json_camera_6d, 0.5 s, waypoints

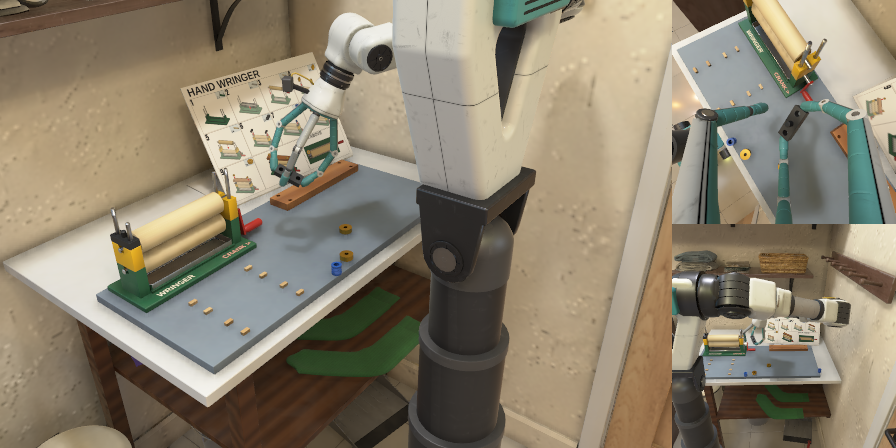R -95 -95 1243, -44 82 36, 14 -33 93, 58, tips 0 -34 199, 31 17 200, -32 18 200. Base. Camera 706, -3 -87 -49
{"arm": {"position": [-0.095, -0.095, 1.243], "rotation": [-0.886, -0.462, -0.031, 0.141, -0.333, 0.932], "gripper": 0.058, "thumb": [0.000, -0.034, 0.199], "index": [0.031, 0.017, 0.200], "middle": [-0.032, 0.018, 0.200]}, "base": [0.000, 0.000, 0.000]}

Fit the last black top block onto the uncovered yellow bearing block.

{"arm": {"position": [-0.162, -0.129, 1.225], "rotation": [-0.846, -0.423, 0.325, 0.358, 0.002, 0.934], "gripper": 0.043, "thumb": [0.000, -0.034, 0.199], "index": [0.011, 0.015, 0.196], "middle": [-0.010, 0.014, 0.195]}, "base": [0.000, 0.000, 0.000]}
